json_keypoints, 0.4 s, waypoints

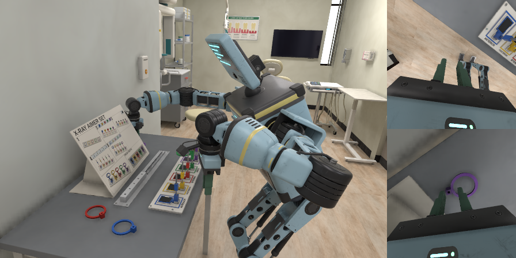R 658 -344 41, 0 0 -100, -57 -82 0, 30. L 374 379 171, 2 0 -100, -1 -100 0, 26. Base. Camera 512 1058 605, -13 -93 -33, -99 12 3
{"right": {"points": [657.6, -343.9, 160.9, 671.9, -323.6, 40.8, 643.5, -364.7, 40.9]}, "left": {"points": [371.8, 378.2, 291.4, 373.5, 355.8, 171.3, 373.9, 401.5, 171.5]}, "base": [0.0, 0.0, 0.000]}

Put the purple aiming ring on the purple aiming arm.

{"right": {"points": [659.3, -336.1, 156.1, 673.6, -315.7, 36.1, 645.3, -356.9, 36.1]}, "left": {"points": [371.8, 378.3, 291.4, 373.4, 355.9, 171.3, 373.8, 401.6, 171.5]}, "base": [0.0, -0.1, 0.000]}
